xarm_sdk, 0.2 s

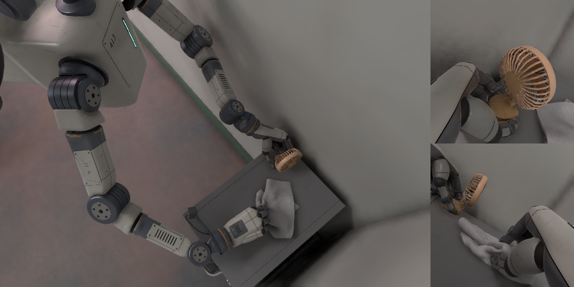R 501 -324 25, 54 42 -72, 59 42 69, 0, tips 16 37 125, 16 56 127, 6 45 63, -10 43 56, -22 42 51. L 548 -165 15, 34 -69 -63, -92 -39 -7, 21, tips 17 -22 124, 15 -72 125, 6 -45 63, -10 -43 56, -22 -41 51. Camera 440 -467 855, -12 38 -92, 99 13 -7
right.set_servo_cartesian([501.4, -324.2, 25.3, 136.4, -1.2, 126.6])
right.set_gripper_position(0)
right.move_thumb(16.1, 36.9, 125.2)
right.move_index(16.0, 55.5, 126.6)
right.move_middle(6.2, 44.8, 62.8)
right.move_ring(-10.5, 42.9, 55.8)
right.move_little(-22.0, 42.0, 50.8)
left.set_servo_cartesian([548.0, -165.0, 15.2, -173.5, -50.3, -72.1])
left.set_gripper_position(188)
left.move_thumb(17.5, -22.1, 124.4)
left.move_index(15.0, -71.8, 125.3)
left.move_middle(6.4, -44.9, 62.8)
left.move_ring(-10.5, -42.6, 55.8)
left.move_little(-21.9, -41.5, 51.2)

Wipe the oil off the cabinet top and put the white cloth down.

right.set_servo_cartesian([510.1, -318.4, 35.9, 133.7, -1.6, 128.6])
right.move_thumb(20.3, 79.1, 101.9)
right.move_index(25.1, 12.8, 100.5)
right.move_middle(6.2, 44.6, 62.5)
right.move_ring(-10.7, 43.2, 55.6)
right.move_little(-21.6, 42.0, 50.8)
left.set_servo_cartesian([548.1, -165.0, 13.2, -173.9, -50.1, -71.8])
left.set_gripper_position(57)
left.move_thumb(19.1, -55.8, 112.5)
left.move_index(19.7, -38.8, 113.2)
left.move_middle(6.4, -44.9, 62.7)
left.move_ring(-10.7, -42.8, 55.4)
left.move_little(-21.1, -40.6, 52.0)
